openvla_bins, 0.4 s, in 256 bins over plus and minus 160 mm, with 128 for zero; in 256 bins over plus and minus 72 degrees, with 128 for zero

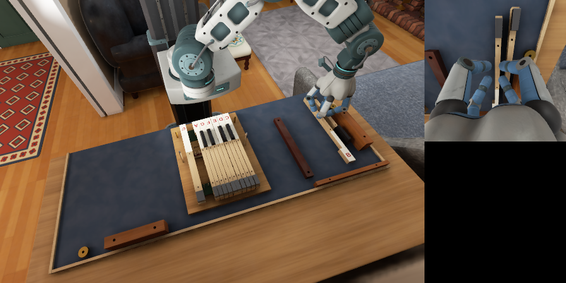R 396 -113 724, 6 56 83, 87 38 -32, 29, tips 0 -24 158, 24 0 158, 0 24 157, -24 0 157. Base. Camera 621, -6 -56 -83

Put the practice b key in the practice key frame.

129 131 133 128 128 129 46 128 128 128 128 128 128 128 128 128 128 128 128 128 128 128
